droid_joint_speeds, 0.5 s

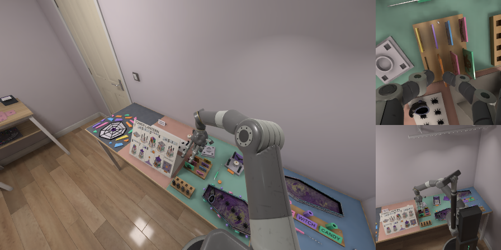R joints -29 50 23 77 -38 76 -132, 505 436 142, -12 -7 -99, -96 26 9, 13, tips 0 -19 176, 30 117 164, 0 18 178, -30 124 157. Torso joints 814. Base. Head 33 42. Camera 10 203 868, 62 41 -66, 55 -83 0

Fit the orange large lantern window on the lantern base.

[-0.10, 0.13, 0.03, -0.06, -0.14, -0.02, -0.28, 0.91, 0.000, 0.000, 0.000, 0.000, -0.002, 0.002, 0.000, 0.000, 0.000, 0.000, 0.000, 0.000, 0.000, 0.000, 0.000, 0.000, 0.00, 0.00]
